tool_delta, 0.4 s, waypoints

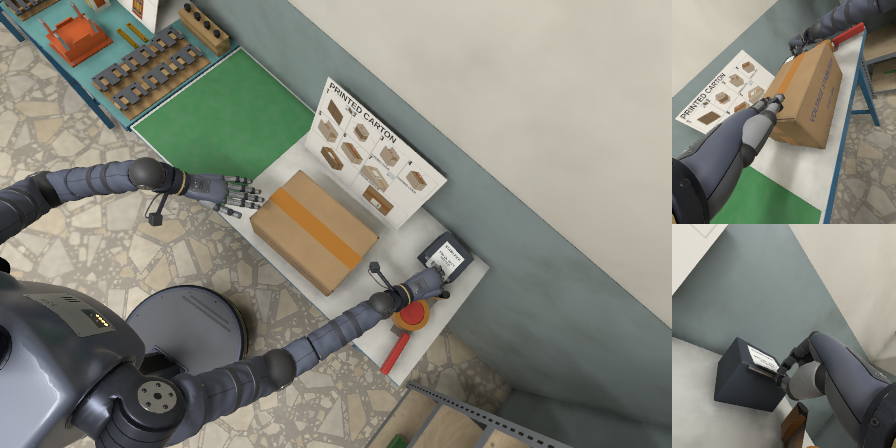R 431 1030 166, 65 70 31, 63 -72 30, 0, tips 15 42 123, 16 53 124, 7 45 63, -10 43 56, -22 42 51. L -178 965 321, 24 97 0, -97 24 1, 28, tips 55 -104 74, 27 -144 97, 4 -150 106, -17 -142 101, -40 -123 85. Base. Camera 1969, 12 95 28, 99 -13 0

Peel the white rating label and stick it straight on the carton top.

R499504493500500499500t501510496i502487495m500500500r500501500l501499501 L501500500500500500501t500500500i500501501m500497496r499497496l500500500 B500500500
